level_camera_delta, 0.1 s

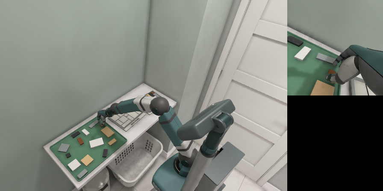R -242 1060 899, -18 97 -15, -63 0 77, 20, tips 15 22 125, 15 71 126, 6 44 74. Base. Camera 1109, 4 65 76, 100 -7 0

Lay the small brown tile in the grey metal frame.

R503512504500501500499t500500500i500500500m500500500 B500500500
